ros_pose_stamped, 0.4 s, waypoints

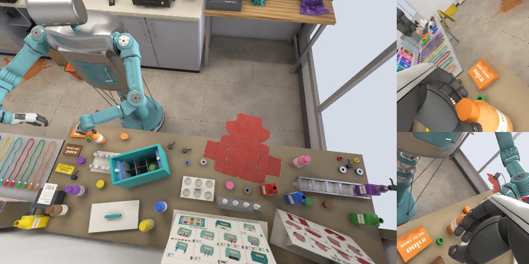R 501 -220 262, -1 1 -100, -38 93 1, 16, tips 15 31 124, 21 62 125, 4 62 125. L 480 -9 146, 0 0 -100, -7 100 0, 48, tips 15 -16 124, 21 -78 125, 4 -78 126. Base. Camera 824 732 1205, -37 -6 -93, -12 99 -1
right_pose: {position: {x: 0.5007, y: -0.2202, z: 0.2623}, orientation: {x: 0.192, y: -0.981, z: -0.004, w: 0.003}}
right_gripper: {position: 0.0162}
right_thumb: {thumb_x: 0.0149, thumb_y: 0.0311, thumb_z: 0.1240}
right_index: {index_x: 0.0215, index_y: 0.0621, index_z: 0.1249}
right_middle: {middle_x: 0.0036, middle_y: 0.0625, middle_z: 0.1248}
left_pose: {position: {x: 0.4799, y: -0.0095, z: 0.1456}, orientation: {x: -0.034, y: 0.999, z: 0.002, w: 0.000}}
left_gripper: {position: 0.0475}
left_thumb: {thumb_x: 0.0151, thumb_y: -0.0157, thumb_z: 0.1243}
left_index: {index_x: 0.0211, index_y: -0.0781, index_z: 0.1253}
left_middle: {middle_x: 0.0038, middle_y: -0.0783, middle_z: 0.1255}
base: {forward: 0.0000, left: 0.0000, turn_left: 0.000}

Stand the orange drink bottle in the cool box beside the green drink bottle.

right_gripper: {position: 0.0165}
right_thumb: {thumb_x: 0.0150, thumb_y: 0.0314, thumb_z: 0.1233}
right_index: {index_x: 0.0215, index_y: 0.0620, index_z: 0.1249}
right_middle: {middle_x: 0.0036, middle_y: 0.0626, middle_z: 0.1246}
left_pose: {position: {x: 0.4800, y: -0.0094, z: 0.1458}, orientation: {x: -0.034, y: 0.999, z: 0.001, w: 0.000}}
left_gripper: {position: 0.0307}
left_thumb: {thumb_x: 0.0152, thumb_y: -0.0240, thumb_z: 0.1243}
left_index: {index_x: 0.0211, index_y: -0.0690, index_z: 0.1253}
left_middle: {middle_x: 0.0039, middle_y: -0.0682, middle_z: 0.1255}
